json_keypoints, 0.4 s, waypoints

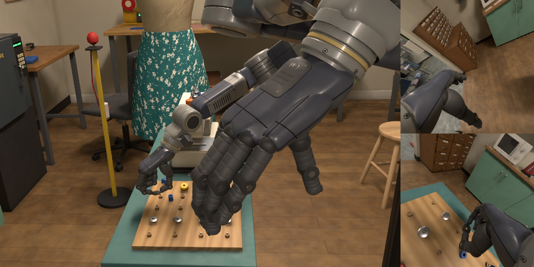R 567 -184 59, -3 13 -99, 97 26 0, 11, tips 18 28 107, 18 64 108, 6 43 68, -10 40 60, -21 40 54. L 379 470 451, 0 0 -100, -96 -29 0, 96, tips 15 12 123, 21 -106 124, 4 -106 125, -13 -107 122, -28 -104 102. Base. Camera 437 805 661, 0 -92 -39, -100 2 -4
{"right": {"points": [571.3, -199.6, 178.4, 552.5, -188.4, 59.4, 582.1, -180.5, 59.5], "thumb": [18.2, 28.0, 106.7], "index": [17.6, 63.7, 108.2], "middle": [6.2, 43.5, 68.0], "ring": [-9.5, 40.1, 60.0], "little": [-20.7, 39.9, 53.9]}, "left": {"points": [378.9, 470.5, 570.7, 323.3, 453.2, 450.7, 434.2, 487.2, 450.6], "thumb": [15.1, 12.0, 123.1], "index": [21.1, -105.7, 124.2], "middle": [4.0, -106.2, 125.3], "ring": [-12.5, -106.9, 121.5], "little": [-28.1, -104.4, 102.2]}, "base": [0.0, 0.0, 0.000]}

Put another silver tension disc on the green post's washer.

{"right": {"points": [559.0, -245.1, 259.8, 544.3, -232.8, 140.9, 563.6, -227.3, 140.8], "thumb": [17.0, 32.9, 103.7], "index": [18.6, 56.7, 105.2], "middle": [6.2, 44.5, 64.0], "ring": [-9.5, 41.1, 57.1], "little": [-21.0, 40.9, 52.2]}, "left": {"points": [378.7, 470.0, 571.1, 323.2, 452.7, 451.2, 434.1, 486.7, 451.0]}}
